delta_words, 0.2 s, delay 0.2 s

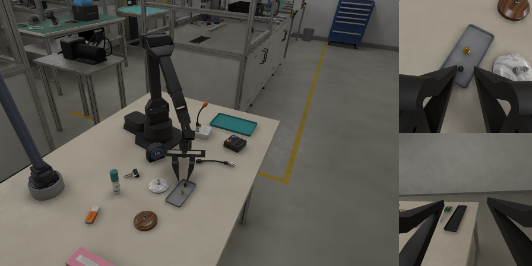R -589 396 29, 98 9 -15, -16 10 -98, 66. L -29 636 686, 1 82 -58, -100 2 2, 25. Camera 667, 2 54 84, 100 -5 0

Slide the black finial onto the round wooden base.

R right 0 L right 7 down 14 near 4 ccw 1 close 2
